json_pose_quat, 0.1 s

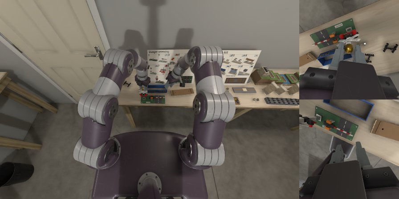R 518 -139 179, 0 24 -97, 51 -83 -21, 33. L 507 47 169, -1 1 -100, 53 85 0, 26. Base. Head 0 60. Camera 11 -1 871, 49 0 -87, 0 -100 0
{"right": {"position": [0.518, -0.139, 0.179], "rotation": [0.119, -0.957, -0.263, -0.030], "gripper": 0.033}, "left": {"position": [0.507, 0.047, 0.169], "rotation": [0.007, -0.274, -0.962, -0.001], "gripper": 0.026}, "base": [0.000, 0.000, 0.000], "head": [0.001, 1.051]}

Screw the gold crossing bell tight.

{"right": {"position": [0.518, -0.140, 0.180]}, "left": {"rotation": [0.008, -0.274, -0.962, -0.001]}, "head": [0.003, 1.048]}
